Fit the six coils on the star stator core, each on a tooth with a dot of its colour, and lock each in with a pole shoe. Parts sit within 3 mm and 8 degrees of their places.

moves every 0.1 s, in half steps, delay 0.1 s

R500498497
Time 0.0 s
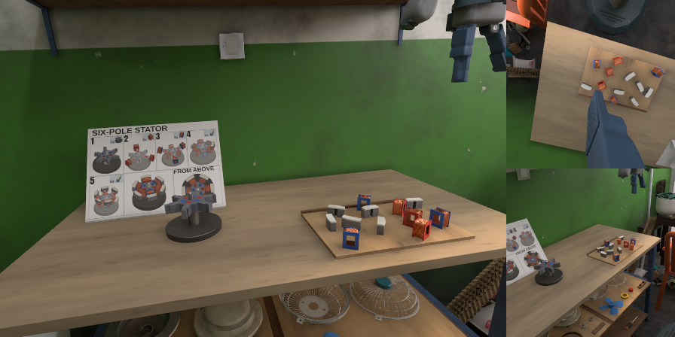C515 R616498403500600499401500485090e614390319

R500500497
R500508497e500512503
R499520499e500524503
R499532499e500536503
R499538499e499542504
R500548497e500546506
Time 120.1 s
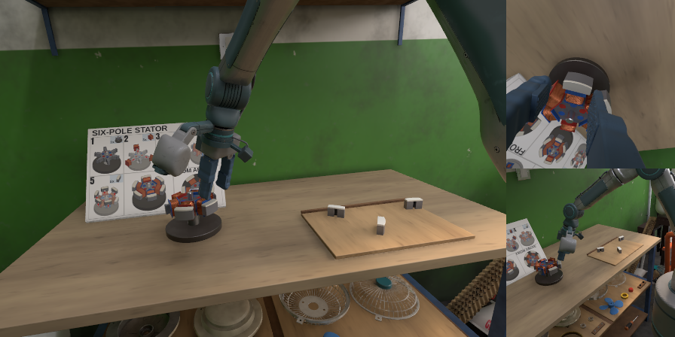C515 R470556400470594519445499417050e533448317

R563490514496532499500
R568502515496534499500
R568504515499534499500
R568504512499536499500
R569504514499536499500
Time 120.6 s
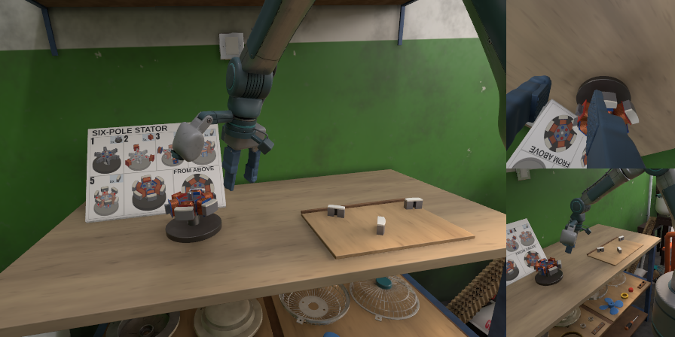C515 R487553404478595524422497437050e539445315

R568506515499536499500
R568506515499534499500
R566504514499534499500
R566504514501536499500
R568504512501536499500
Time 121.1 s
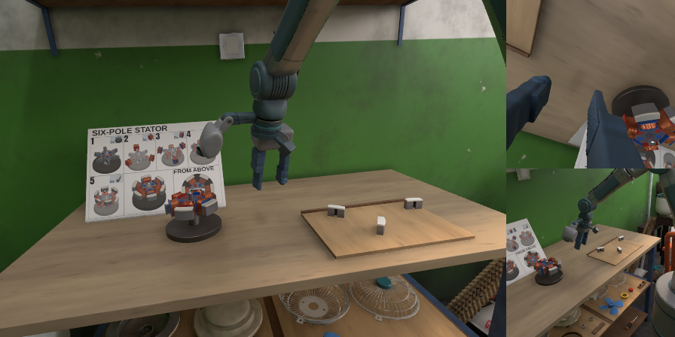C515 R503555407486595527407497463050e543444314

R568506512499534499500
R568504515499534499500
R566504514500536497500
R566504511501536496500
R566506511503534497500
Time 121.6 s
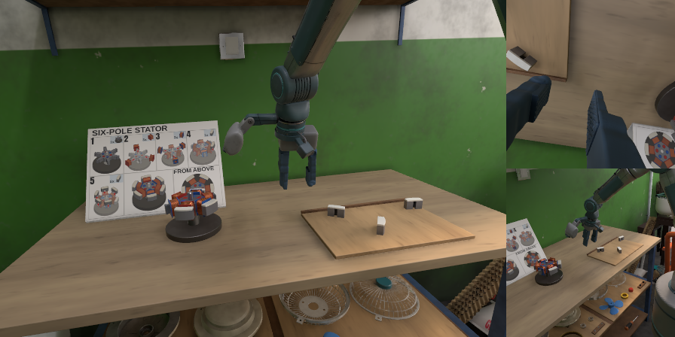C515 R521556411496595530400498495050e547443315

R566506514501534499500
R566504514503534497500
R566504514503534497500
R566512514503534497500
R566526519506534497500
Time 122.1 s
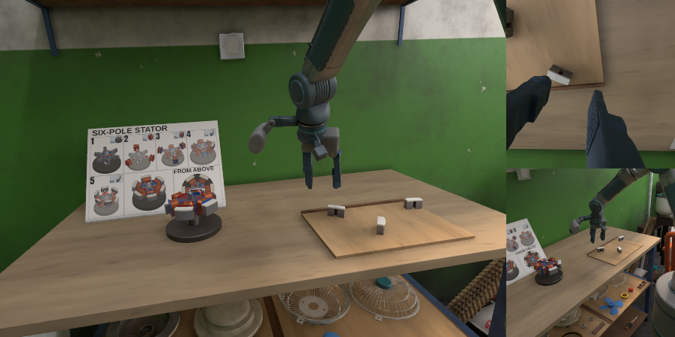C515 R538559415508595531404499527050e550444317

R555540522506526497500
R535546519503514497500
R515536513
R504516504
hold
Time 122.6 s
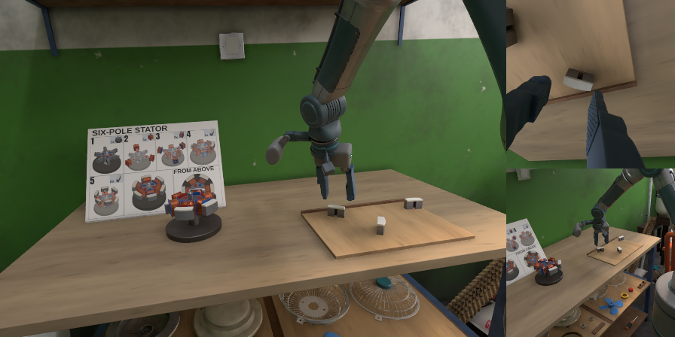C515 R550569420515594530410500545050e552448326

hold
hold
R500498500
R500500500
R501514504
R501528507500498500500
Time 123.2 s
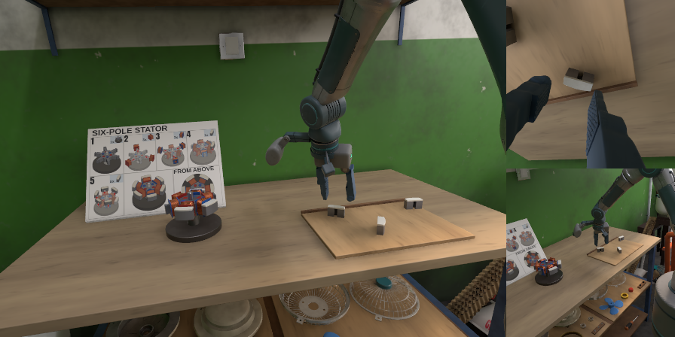C515 R550569420516594531410500544050e551449326

R504536510
R506534509
R506530509
R504526507
R504516504
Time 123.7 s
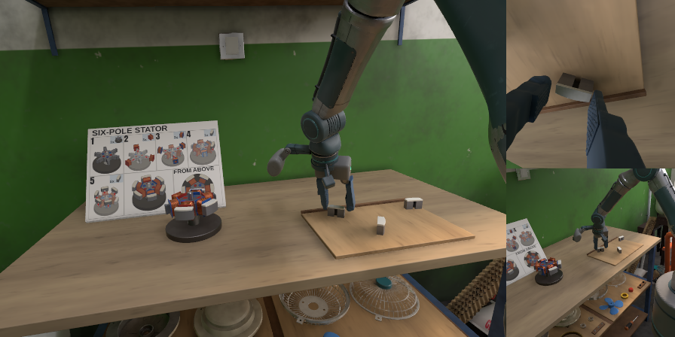C515 R551578423515594531410500544050e551453333

hold
hold
R500496497500500500460
R499496499500500500460
R499498499501500501460
